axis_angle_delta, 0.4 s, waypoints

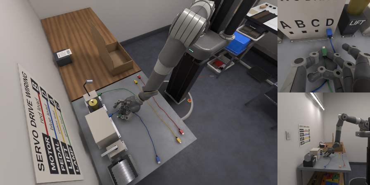R 668 50 823, 68 -19 -71, -27 -96 0, 11, tips 0 -15 176, 30 66 178, 0 19 177, -30 -25 119. Camera 800 399 1669, -33 -42 -84, -80 61 1

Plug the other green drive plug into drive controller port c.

position: -0.2 0.0 0.1; gripper: 0.0; thumb: 0.0 2.1 -1.1; middle: 0.0 -2.1 -0.8; ring: 0.0 0.0 0.0
